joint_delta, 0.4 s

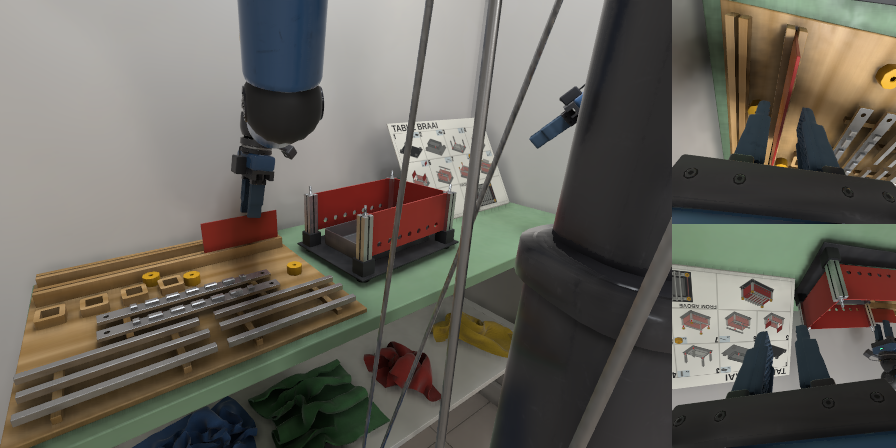R joints 47 2 109 48 -108 -78, 432 -361 251, 47 53 -70, -75 66 0, 26. L joints 3 12 82 -10 -97 107, 497 278 110, -6 17 -98, -93 -36 0, 30. Torso joints 845. Base. Camera -283 260 362, 91 -20 -35, -22 -98 0

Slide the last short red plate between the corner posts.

L529499413499593487500 B500500500
